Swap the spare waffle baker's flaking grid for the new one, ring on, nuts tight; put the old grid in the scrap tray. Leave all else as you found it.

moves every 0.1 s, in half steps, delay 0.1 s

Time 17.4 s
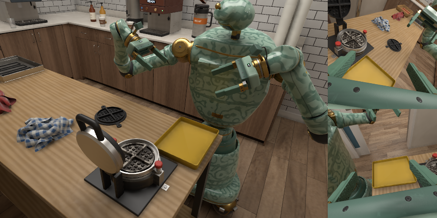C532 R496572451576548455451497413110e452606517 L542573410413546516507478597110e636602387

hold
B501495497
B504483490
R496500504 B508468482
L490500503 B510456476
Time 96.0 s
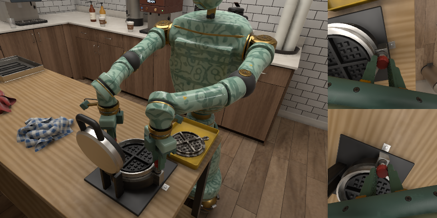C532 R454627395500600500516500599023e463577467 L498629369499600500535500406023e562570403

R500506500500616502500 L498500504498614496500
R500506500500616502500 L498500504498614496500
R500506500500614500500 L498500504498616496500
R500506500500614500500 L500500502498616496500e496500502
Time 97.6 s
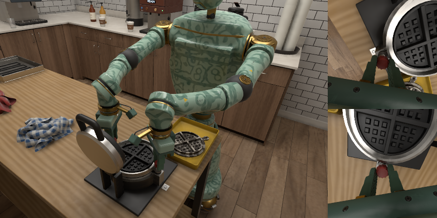C532 R455627395500600499468500405023e461575468 L498630369499600499481500598023e561575405

R498506502502528500500 L500500504500528496500
hold
hold
R498506504500480502510 L498500504498480498510
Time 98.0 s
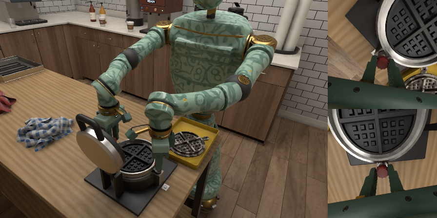C532 R455627395501600500457500410023e462575467 L498630369500600500493500600023e561575405

R498506504500456500500 L498500504498456500500
R500504502502426500500 L500500502500426500500
R502498500500402500500 L502498500500402500500
R502498500500390500500 L502498500500390500500e500490500
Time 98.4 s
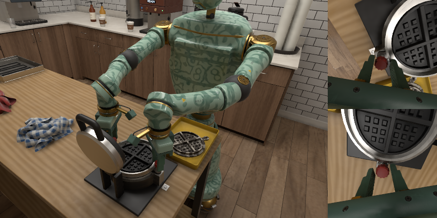C532 R454628395500600500495500400033e462576467 L497630370500600500454500589033e561575405

R500498502500388500500 L500498502498388502500
R500498500500386500500 L500498500498386502500
R500498500500386500500 L502500500500386502500
R500498502500386500500 L502498502500386502500
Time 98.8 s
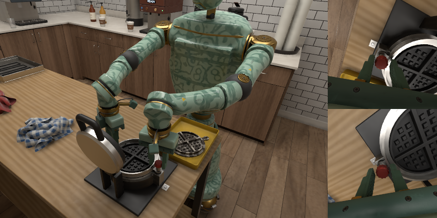C532 R454628395500600500577500437033e462577467 L497630369500600499401500516033e561574405

R502498502500386500500 L502498502500388502500
R500500502500386500500 L500498502500388502500e500488498
R500500500500388500500 L500500500500386502500
R500500500500388500500 L502498500500386500500
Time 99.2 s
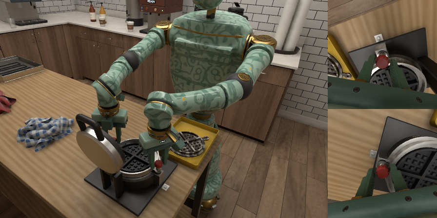C532 R454628395500600500599500514033e463577467 L497630370500600499421499438033e561572404

R502500500500386500500 L502500502500386500500
R502498500500386500500 L500498500500388502500
R502498502500386500500 L500498502500386502500
R500498502500388500500e496498500 L502498500500386502500e502490496
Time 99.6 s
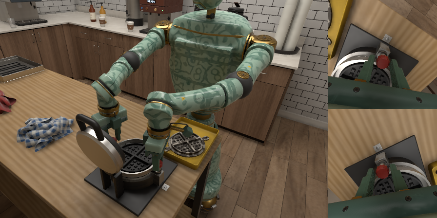C532 R455628395501600500556500583033e463578467 L497630370500600499493500400033e561571404

R500498500500388500500 L502498500500388502500
R500498500500386500500 L502498500500386502500
R502500500500386500500 L502500502500386502500
R502500502500386500500 L500498502500386502500
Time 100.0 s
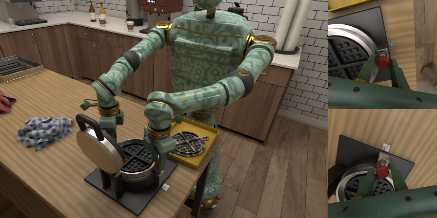C532 R454628395500600500487500599033e463578467 L497630369500600499561499421033e561570404

R500498502500386500500 L500498502500388502500
R500498500500388500500 L500498502500388502500e498486498
R500498500500388500500 L500498500500386502500
R502498500498386500500 L500498500500386502500
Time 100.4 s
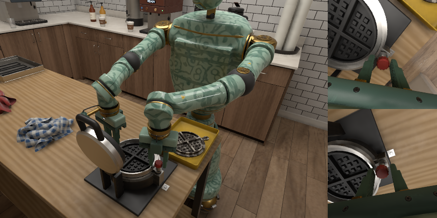C532 R455628395500600500418500557033e464578467 L497630370500600499600500492033e561568403

R500500502500386498500 L500498502500386502500
R500500502500388500500 L502498502500388502500
R500498500500394500500 L502498500500396502500
R500498500500432500500 L502500500500434500500
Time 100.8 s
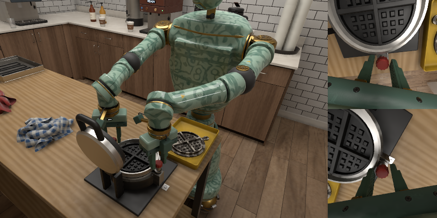C532 R454628395500600500402500478033e464579467 L497630370500600499574500568033e561567403

L500500502500474500500
hold
hold
R502498502500520500467 L500498500500520500467
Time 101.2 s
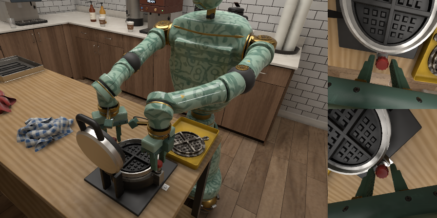C532 R454628395500600500409500459033e464579467 L497630370500600500558500581033e561566403

R502498502500542500500 L500498500500544500500
R500500502500574500500e494494501 L500498502500574498500
R500500500500600500500 L500498502500598498500
R500500502500612500500 L500500500500612498500e500502502
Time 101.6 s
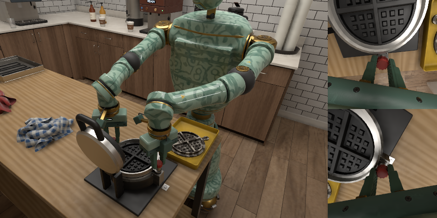C532 R455627395500600500400500508023e463578467 L497630370500600499590500544023e561568403

R500500500500612502500 L500500500500616498500
R500500500500612502500 L500500500500614498500
R500500500500614502500 L500500500500614498500
R500500502500614502500 L498500500500614496500
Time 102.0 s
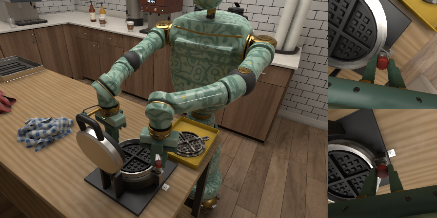C532 R455628395500600500438500579023e463578467 L498630370499600500593501463023e562569403

R500500502500614502500 L498500500498614496500
R500500502500612502500 L498500502498614498500
R500500500500612502500 L498500502498614498500
R500500502500614500500 L498500502498614498500e494500501
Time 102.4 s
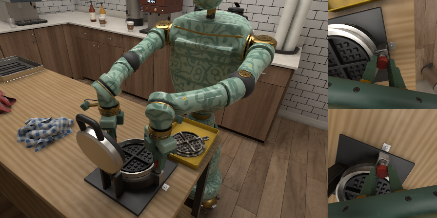C532 R455628395500600500516500599023e463578467 L498630369500600500535500406023e562571403

R500500502500614500500e496494502 L496500502498614498500
R500500502500614500500 L496500502498614498500
R500500502500614500500 L496500504498616498500
R500500502500612500500 L498500504498616498500
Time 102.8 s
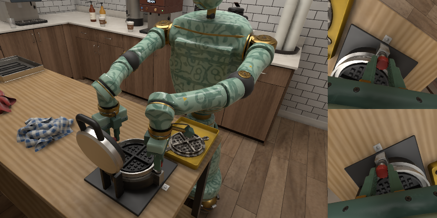C532 R455628395500600500584500554023e463577467 L498630369500600500455500411023e561571404

R500500502500614502500 L498500504498614498500
R500500502500614502500 L498500504500614498500
R500500502500614500500 L498500504500614498500
R500500502500614500500 L497500506500616498500
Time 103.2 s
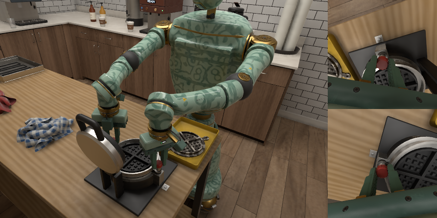C532 R455628395500600500597499474023e462577467 L498630369500600499404500473023e561573404

R500500502500614502500e494492497 L497500506500616498500
R500500502500614500500 L499500506500614496500
R500500502500612500500 L499500506500614496500e496498502
R500500502500614500500 L499500506500614496500
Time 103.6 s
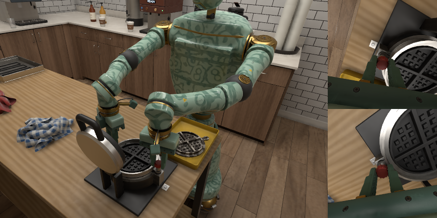C532 R455628395500600499546499411023e461576468 L497630369499600499416500554023e561574404

R500502502500614500500 L499500506500614496500
R500502502500612500500 L500500504500614496500
R500502502500606500500 L500500504500608496500
R500502502502568500500 L502500504500568496500
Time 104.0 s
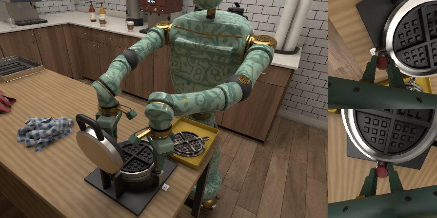C532 R455628395500600499476499403023e461576468 L497630369499600500472500596023e561575405

R500502502502526500500 L502500504498526498500
L502500504498506498500
hold
hold
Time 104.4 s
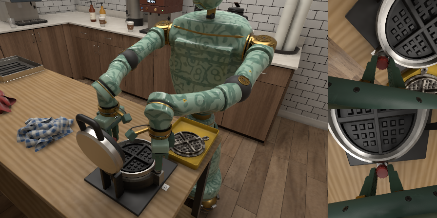C532 R455628395500600500456500410023e461576467 L497630369499600500493500600023e561575405

R500500502500480500510 L500500504498480498510
R500500502500456500500 L500500504498456498500
R500500502502424500500 L502500504498426500500
R502498500502400500500 L502498500500402500500
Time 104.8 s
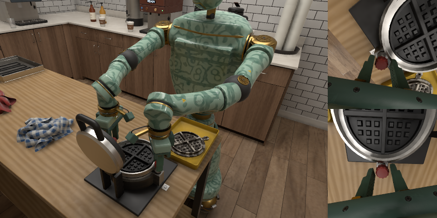C532 R454628395500600500485500401033e462576467 L497630370500600499464501593033e561575405

R502498500500388500500 L502500500500388502500e500490498
R500498502500388500500 L500498502498386502500
R500498502500388500500 L500498502498386502500
R502498500500386500500 L502498500500386502500
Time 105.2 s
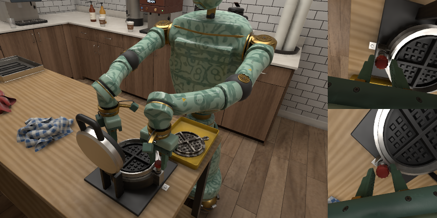C532 R454628395500600500562500422033e462577467 L497630370500600499407501536033e561574405

R502500500500386500500 L502498500500388502500
R500500502500386500500 L500498500500388502500
R500498502500388500500 L500500502500386502500e498490496
R500498500500388500500 L500500502500386500500
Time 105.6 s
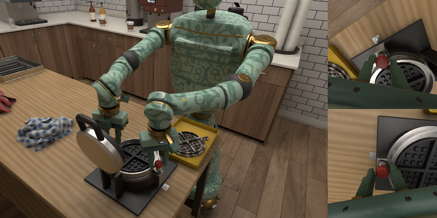C532 R454628395500600499600500493033e462578467 L497630370500600499410500456033e561573404

R500500500502386500500 L502498500500386500500
R502500502502386500500 L502498500500386502500
R502498500500386500500 L502498502500388502500
R500498500500386500500e496496502 L502498502500388502500
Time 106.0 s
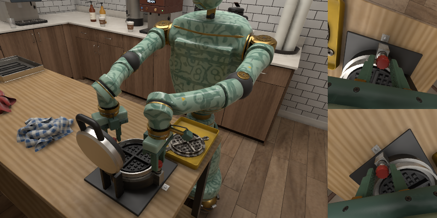C532 R455628395500600500572500570033e463578467 L497630370500600499472500404033e561572404

R500498500500388500500 L500498500500386502500
R500498502500388500500 L500498500500386502500e500488498
R502498502500386498500 L500498502500386502500
R502498502500386498500 L502498500500388502500
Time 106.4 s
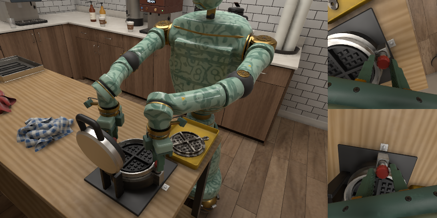C532 R454628395500600500507500600033e463578467 L497630369500600499544499410033e561571404

R502500500500386500500 L502498500500388502500
R500500500500386500500 L500498500500386502500
R500498500500388500500 L500498502500386502500
R500498500500388500500 L500498502500386502500
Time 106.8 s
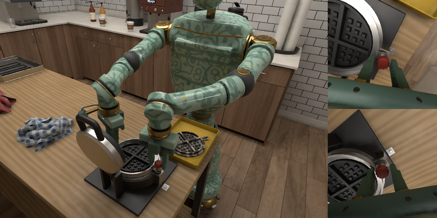C532 R454628395500600500431500572033e463578467 L497630369500600499596500472033e561569403

R500498500498388500500 L502498502500388502500e498486498
R500498502500386500500 L502500502500388502500
R500498502500386500500 L500498500500386502500
R502500500500394500500 L500498500500394502500
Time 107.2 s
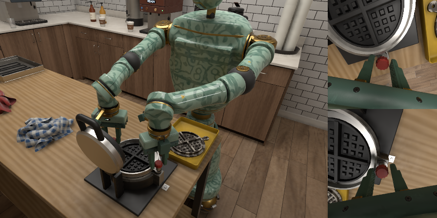C532 R454628395500600500401500488033e464578467 L497630370500600499580500560033e561567403

R500500500500434500500 L500498500500434500500
R500498502500476500500 L502500502500476500500
R502498502500496498500
hold
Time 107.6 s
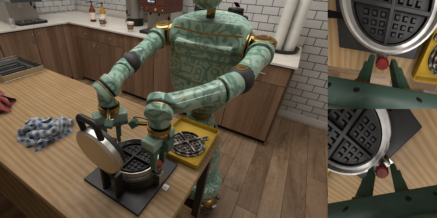C532 R454628395500600500409500459033e464579467 L497630370500600499558500581033e561566404

hold
R500498500500520502467 L500498500500520500467
R500498500500544502500 L500498502500542500500
R500498500500574500500 L500498502500574498500
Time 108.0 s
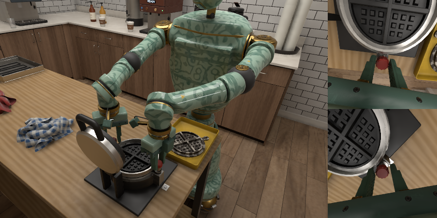C532 R455628395500600500405500468024e464578467 L497630370500600499566500575023e561566403

R500498502500598500500 L500498502500600498500
R500498502498612500500e490500503 L500498502500610498500
R500498500500614500500 L500500500500612498500
R500500500500614500500 L500500500500614498500e496502502
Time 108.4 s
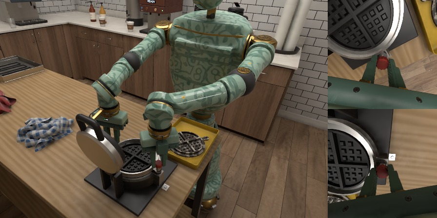C532 R455628395500600500412500547023e464578467 L498630370500600499600500504023e562569403

R500500500500612502500 L500500500500614496500
R500500500500612502500 L498500500500614496500
R500500502500614502500 L498500502500614496500
R500500502500614502500 L498500502498614498500
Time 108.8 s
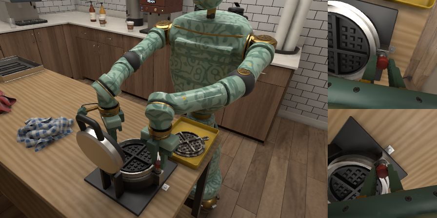C532 R455628395500600500476500597023e463578467 L498630370500600500570500429023e561570404

R500500502500614502500 L498500502498614498500
R500500500500614502500e496494500 L498500502498614498500
R500500502500614500500 L498500502498614498500
R500500502500614500500 L496500502498614498500
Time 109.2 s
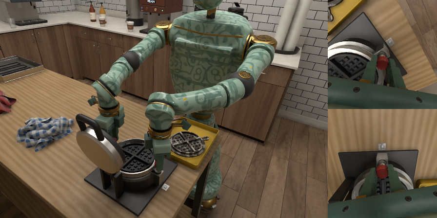C532 R455628395500600500547500588023e463578467 L498630369500600500505500400023e562571404

R500500502500612500500 L496500504498614498500e494500503
R500500502500612500500 L498500504498614498500
R500500502500614500500 L498500504500614498500
R500500502500614500500 L498500504500614498500
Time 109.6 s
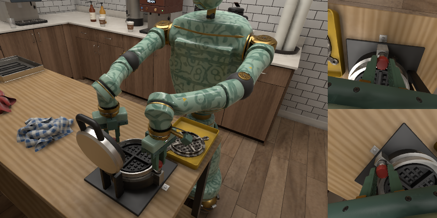C532 R455628395500600500599500515023e462578467 L498630369500600499422500437023e561572404

R500500502500614500500 L498500504500614498500
R500500502500612500500 L498500504500614498500
R500500502500612500500 L497500506500614498500
R500500502500614500500e496494498 L499500506500614496500
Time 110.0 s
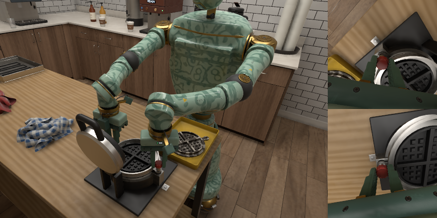C532 R455628395500600499578499437023e462577467 L498630369499600499401499515023e561574404

R500500502500614500500 L499500506500614496500
R500500502500614500500 L499500506500614496500e496498502
R500500502500612500500 L500500504500614496500
R500500502500612500500 L500500504500614496500
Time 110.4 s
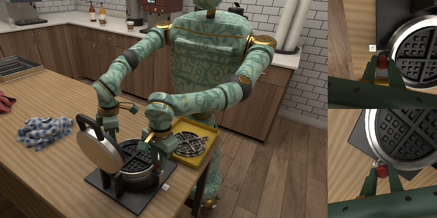C532 R455628395500600499506499400023e461577468 L497630369499600500444500583023e561574405

R500500502502606500500 L500500504498608496500
R500500502502568500500 L502500504498568498500
R500500502500526500500 L500500504498526498500
hold
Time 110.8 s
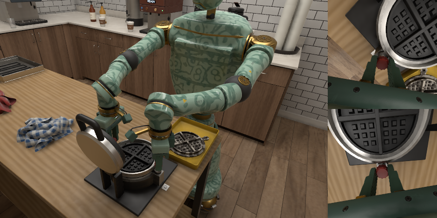C532 R455628395500600500457500410023e462576467 L497630369500600500492500600023e561575405

hold
R500500502500480500510 L502500504498480498510
R500500502500456500500 L502500504498456500500
R502500500500426500500 L500500502498426500500
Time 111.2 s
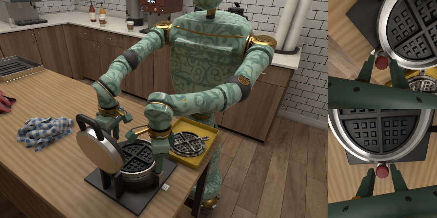C532 R454628395500600500470500405033e461577468 L497630370500600499478501598033e561576405

R502498500500400500500 L500498500500400500500
R502498500500388500500 L500498500500388502500e498488500
R500498502500388500500 L500498500498388502500
R502498500500388500500 L502498500498386502500
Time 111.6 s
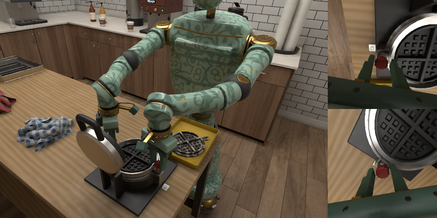C532 R454628395500600500545500411033e462577467 L497630369500600499417501555033e561574405

R500498500500386500500 L502500502500386502500
R500498500500386500500 L500498500500386502500
R500498502500386500500 L500498500500388502500
R502500502500386500500e496498500 L500498502500388502500e502490496
